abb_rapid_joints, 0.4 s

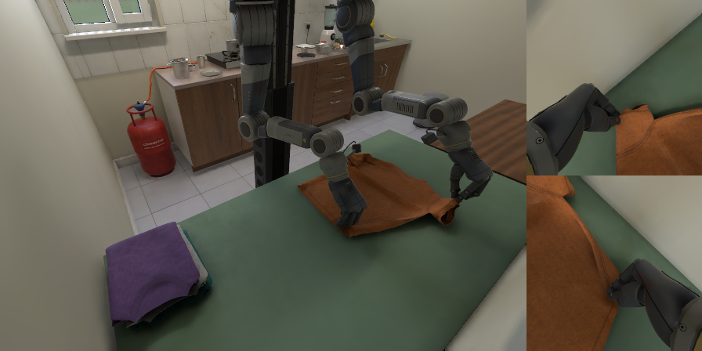R joints 19 2 -27 95 -5 -62 10, 472 -164 819, -4 0 -100, 100 -2 -4, 0, tips 14 42 125, 20 49 125, 5 47 126, -12 47 122, -28 49 110. L joints -5 32 -11 69 -2 -60 11, 630 96 885, 7 -1 -100, -99 10 -7, 0, tips 12 -41 125, 17 -53 126, 3 -45 124, -13 -47 122, -28 -49 110. Torso joints 658. Base. Camera 733 -627 1354, -66 44 -61, 57 82 -2
T_ROB_R: MoveAbsJ [18.9,2.3,-26.5,94.5,-4.7,-62.1,9.9], vmax, fine, tool0;
T_ROB_R: g_MoveTo 0.0;
T_ROB_R: Set_thumb [13.6,42.5,124.6];
T_ROB_R: Set_index [20.2,49.0,125.1];
T_ROB_R: Set_middle [4.6,47.2,125.7];
T_ROB_R: Set_ring [-12.0,46.8,122.0];
T_ROB_R: Set_little [-27.8,49.2,109.6];
T_ROB_L: MoveAbsJ [-4.9,31.8,-10.8,69.0,-1.5,-59.9,11.0], vmax, fine, tool0;
T_ROB_L: g_MoveTo 0.0;
T_ROB_L: Set_thumb [12.0,-40.6,125.2];
T_ROB_L: Set_index [16.7,-53.1,126.1];
T_ROB_L: Set_middle [3.2,-45.4,123.9];
T_ROB_L: Set_ring [-12.9,-46.9,121.9];
T_ROB_L: Set_little [-28.0,-49.3,109.6];
Set_torso [657.5];
Set_base [0.0,0.0,0.0];

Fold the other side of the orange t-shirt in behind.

T_ROB_R: MoveAbsJ [19.4,2.0,-26.1,94.7,-4.3,-62.0,8.9], vmax, fine, tool0;
T_ROB_R: Set_thumb [17.4,64.1,115.4];
T_ROB_R: Set_index [19.7,39.2,120.8];
T_ROB_R: Set_middle [4.9,41.3,122.3];
T_ROB_R: Set_ring [-12.5,47.2,122.0];
T_ROB_R: Set_little [-27.7,49.1,109.6];
T_ROB_L: MoveAbsJ [-5.5,27.5,-10.8,78.6,-4.9,-64.6,14.9], vmax, fine, tool0;
T_ROB_L: Set_thumb [17.9,-68.0,113.7];
T_ROB_L: Set_index [19.5,-35.4,119.4];
T_ROB_L: Set_middle [4.1,-41.8,121.9];
T_ROB_L: Set_ring [-12.9,-47.2,121.8];
T_ROB_L: Set_little [-27.5,-49.6,109.6];
